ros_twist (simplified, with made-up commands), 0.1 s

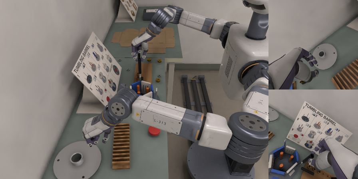R 544 -51 222, 1 13 -99, 100 0 1, 3, tips 15 34 124, 16 60 125, 6 44 63, -10 43 56, -22 41 51. L 651 418 175, 0 0 -100, -100 0 0, 17, tips 15 -31 124, 24 -62 125, 6 -63 125, -10 -40 66, -21 -39 60. Base. Camera 455 856 771, 11 -77 -63, -99 -10 -5

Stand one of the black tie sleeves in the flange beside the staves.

right_twist: {linear: {x: -0.006, y: -0.008, z: -0.056}, angular: {x: 0.00, y: 0.00, z: 0.00}}
right_gripper: {position: 0.000}
right_thumb: {thumb_x: 0.000, thumb_y: 0.000, thumb_z: 0.000}
right_index: {index_x: 0.000, index_y: 0.000, index_z: 0.000}
right_middle: {middle_x: 0.000, middle_y: 0.000, middle_z: 0.000}
right_ring: {ring_x: 0.000, ring_y: 0.000, ring_z: 0.000}
right_little: {little_x: 0.000, little_y: 0.000, little_z: 0.000}
left_twist: {linear: {x: 0.000, y: 0.000, z: 0.000}, angular: {x: 0.00, y: 0.00, z: 0.00}}
left_gripper: {position: 0.016}
left_thumb: {thumb_x: 0.000, thumb_y: 0.000, thumb_z: 0.000}
left_index: {index_x: 0.000, index_y: 0.000, index_z: 0.000}
left_middle: {middle_x: 0.000, middle_y: 0.000, middle_z: 0.000}
left_ring: {ring_x: 0.000, ring_y: 0.000, ring_z: 0.000}
left_little: {little_x: 0.000, little_y: 0.000, little_z: 0.000}
cmd_vel: {linear: {x: 0.000, y: 0.000}, angular: {z: 0.00}}
